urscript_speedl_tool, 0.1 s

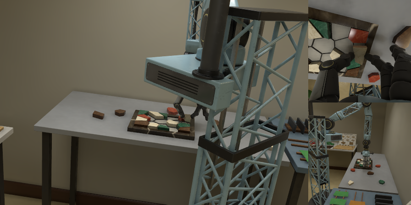R 234 609 1636, 5 100 0, 100 -5 6, 27, tips 0 -27 176, 30 94 176, 0 24 178, -30 95 177. Base. Camera 681, 3 33 94, 99 -11 0

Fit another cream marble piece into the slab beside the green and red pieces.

speedl(in_tool([0.001, 0.005, 0.017, 0.00, 0.00, 0.02]), a=5)
rq_move(234)
set_thumb([0.000, 0.000, 0.000])
set_index([0.000, 0.000, 0.000])
set_middle([0.000, 0.000, 0.000])
set_ring([0.000, 0.000, 0.000])
set_base([0.000, 0.000, 0.00])
